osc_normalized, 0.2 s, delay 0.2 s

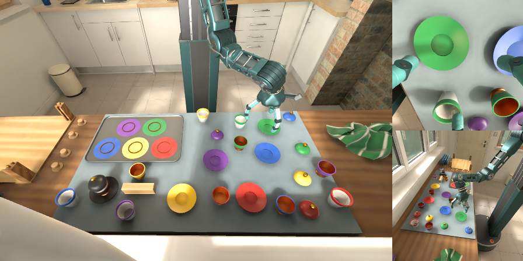R 424 261 100, 3 0 -100, 75 -67 2, 116, tips 0 -66 153, 57 33 152, -57 33 152. Base. Camera 947 -1 628, -66 -3 -75, -1 100 -4

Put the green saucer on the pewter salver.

[-0.034, 0.077, -0.023, -0.008, 0.020, 0.069, -0.59, 0.000, 0.000, 0.000, 0.000, 0.000, 0.000, 0.000, 0.000, 0.000, 0.000, 0.000, 0.000]
